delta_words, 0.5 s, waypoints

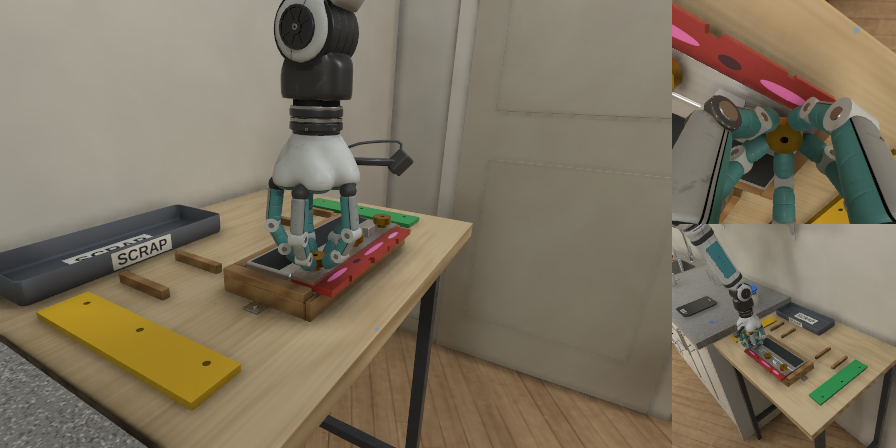R -21 194 454, 0 100 0, -81 0 -59, 24, tips 0 -20 145, 18 -7 145, 11 16 145, -12 16 146, -18 -6 146. Base. Camera 258, 1 32 95, 100 -3 0

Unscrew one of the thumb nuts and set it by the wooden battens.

R up 1 ccw 60 close 15t500510495i486505492m492488492r510487491l515505491 B499500500
